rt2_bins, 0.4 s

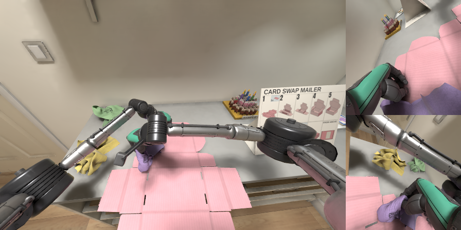R 413 91 73, 1 0 -100, 71 71 0, 0, tips 14 44 122, 22 51 126, 4 47 125, -12 47 121, -28 85 110. L 564 -13 18, 2 0 -100, -41 91 0, 6, tips 14 -36 124, 21 -57 125, 4 -57 125, -13 -57 122, -28 -59 109. Base. Head -6 33. Camera 147 -9 490, 75 -9 -66, -10 -99 1

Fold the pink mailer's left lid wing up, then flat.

0 144 125 128 128 128 128 255 128 128 128 128 128 128 128 128 128 128 128 128 128 128 128 144 125 129 128 128 128 255 129 128 128 128 128 128 128 128 128 128 128 128 128 128 128 128 128 128 128 128
